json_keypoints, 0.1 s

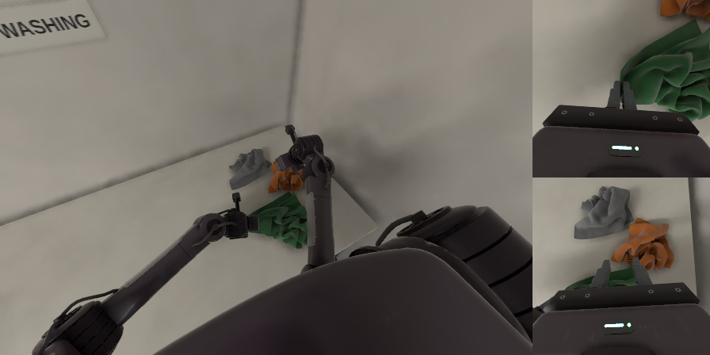R 542 -340 1000, 50 1 -86, 2 -100 -1, 40. L 452 -130 865, 35 -27 -90, -45 -89 9, 4. Base. Head -28 52. Camera 122 -37 1585, 54 -29 -79, -47 -88 0
{"right": {"points": [482.3, -341.3, 1103.9, 542.0, -309.5, 1000.3, 543.0, -369.6, 999.9]}, "left": {"points": [410.2, -97.8, 972.8, 446.6, -140.5, 866.1, 457.4, -119.2, 863.9]}, "base": [0.0, 0.0, 0.000], "head": [-0.489, 0.907]}

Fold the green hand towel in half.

{"right": {"points": [482.0, -341.8, 1103.8, 541.7, -309.9, 1000.2, 542.8, -370.0, 999.8]}, "left": {"points": [427.1, -76.8, 979.4, 460.3, -119.3, 871.7, 471.7, -102.9, 870.6]}, "head": [-0.488, 0.907]}
